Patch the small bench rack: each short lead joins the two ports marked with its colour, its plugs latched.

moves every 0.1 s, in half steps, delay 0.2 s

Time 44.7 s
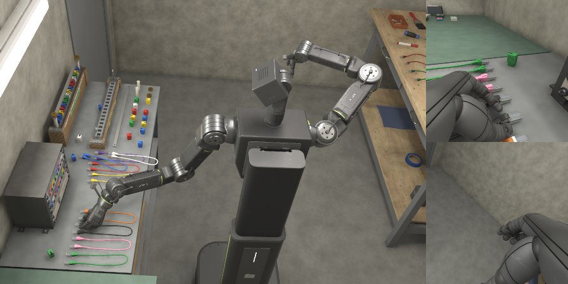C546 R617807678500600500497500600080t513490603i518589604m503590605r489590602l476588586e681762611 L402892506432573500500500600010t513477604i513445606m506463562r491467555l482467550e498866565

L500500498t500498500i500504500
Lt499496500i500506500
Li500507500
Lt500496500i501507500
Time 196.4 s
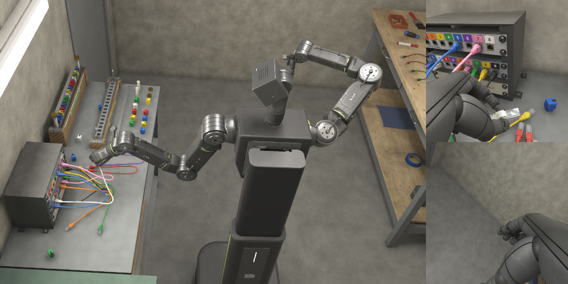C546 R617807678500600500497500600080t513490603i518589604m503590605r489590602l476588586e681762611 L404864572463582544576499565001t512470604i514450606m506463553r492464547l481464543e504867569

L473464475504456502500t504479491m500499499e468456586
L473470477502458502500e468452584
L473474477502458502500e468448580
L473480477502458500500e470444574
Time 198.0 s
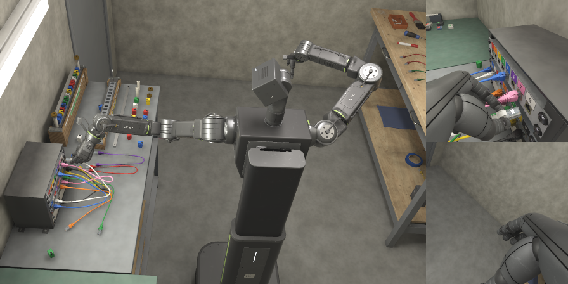C546 R617807678500600500497500600080t513490603i518589604m503590605r489590602l476588586e681762611 L385854558438578503497494600002t514470604i514450606m506462552r492464547l481464543e483841598

hold
hold
hold
hold
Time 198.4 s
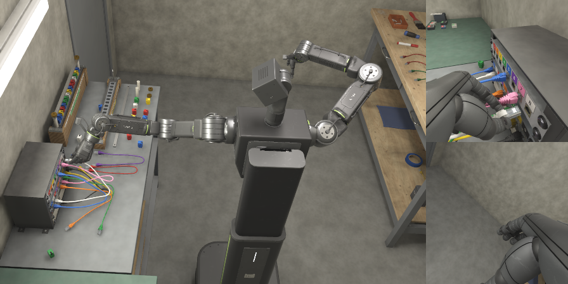C546 R617807678500600500497500600080t513490603i518589604m503590605r489590602l476588586e681762611 L385854558438578502495494600002t515470605i514450606m506462552r492464547l481464543e482840598

L504498498
Lt501479491
hold
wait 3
L496502500504502500500t503481492i503521491
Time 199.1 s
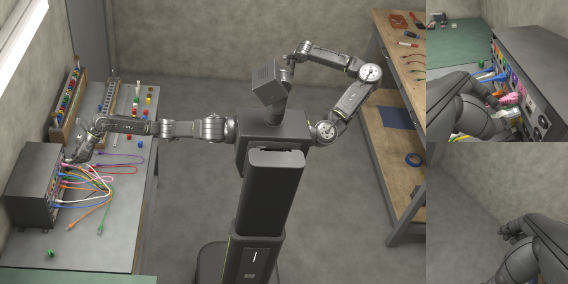C546 R617807678500600500497500600080t513490603i518589604m503590605r489590602l476588586e681762611 L385854558438578502495494600002t514470604i514450606m506462552r492464547l481464543e482840598

L492504500t502483493i502519492
L488502501504504500500t502485494i503517493
L490500499t501486495i503516494
Lt501487496
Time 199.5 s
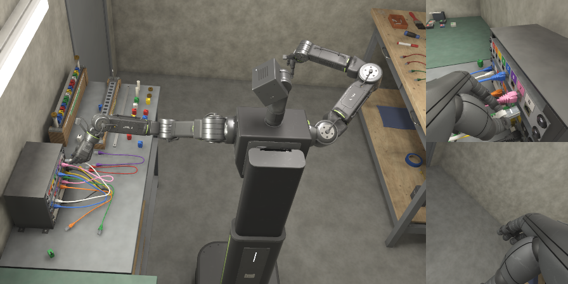C546 R617807678500600500497500600080t513490603i518589604m503590605r489590602l476588586e681762611 L385855558438578503496493600002t515470604i513450606m506462552r492464547l481464543e482840598

Lt501488496i499515494
hold
L502498498i501514495
Li502513496
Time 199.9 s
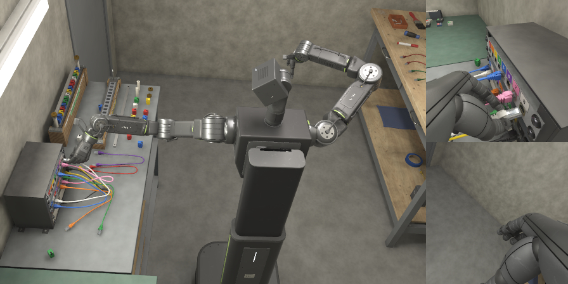C546 R617807678500600500497500600080t513490603i518589604m503590605r489590602l476588586e681762611 L383855558438578504497492600002t514471605i515450606m506462552r492464547l481464543e481839597

hold
Lt501488496i502513495
hold
hold
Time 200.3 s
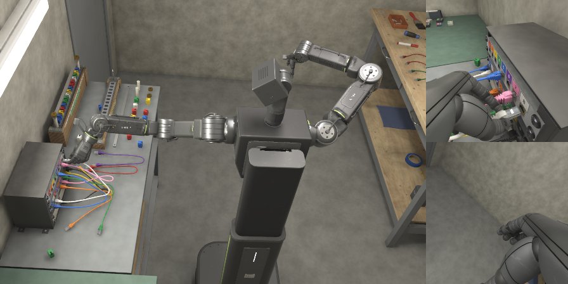C546 R617807678500600500497500600080t513490603i518589604m503590605r489590602l476588586e681762611 L383855558438578504497492600002t514471604i513450606m506462552r492464547l481464543e481839597

L500498498496504500500
L498496498490508499500
hold
L496498498494504500500
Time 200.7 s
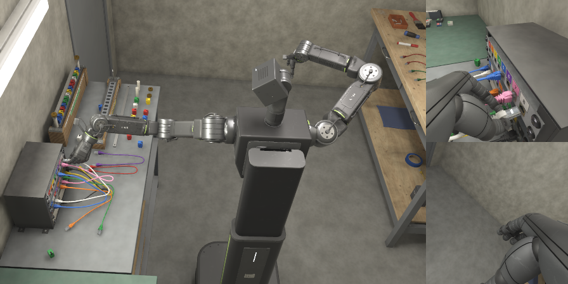C546 R617807678500600500497500600080t513490603i518589604m503590605r489590602l476588586e681762611 L383855558438578504498493600002t514471604i513450606m506462552r492464547l481464543e481840597

L494498498
L492498496
L492496496
L492494496
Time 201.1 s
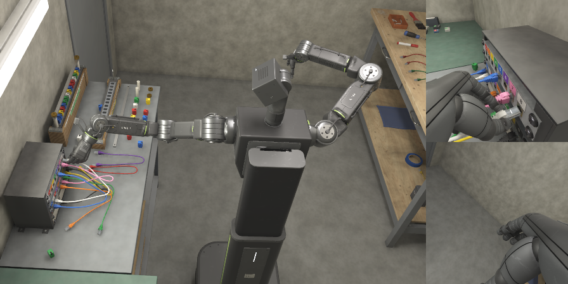C546 R617807678500600500497500600080t513490603i518589604m503590605r489590602l476588586e681762611 L382855558438579503501497600002t514471604i513450606m506462552r492464547l481464543e481840596

L492494498
L492494498
L490496499
L490496499t500489496
